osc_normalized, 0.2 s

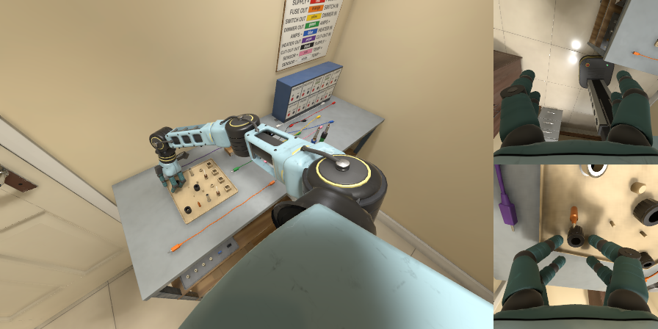R 587 -170 30, -2 24 -97, -100 -6 0, 34, tips 18 -25 131, 19 25 131, -19 25 131, -19 -24 131. L 391 270 327, 0 0 -100, 0 -100 0, 112, tips 19 66 131, 19 -66 131, -19 -66 131, -19 66 131. Base. Head -52 50. Camera 102 -60 617, 40 -51 -76, -78 -62 0

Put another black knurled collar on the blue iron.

[-0.005, -0.004, 0.000, 0.000, 0.000, 0.000, 0.39, 0.000, 0.000, 0.000, 0.000, 0.000, 0.000, 0.000, 0.000, 0.000, 0.000, 0.000, 0.000, 0.000, 0.000, 0.000, 0.000, 0.000, 0.000, -1.00, 0.000, 0.000, 0.000, 0.000, 0.000, 0.000, 0.000, 0.000, 0.000, 0.000, 0.000, 0.000, 0.000, 0.000, 0.000, 0.000, 0.000]
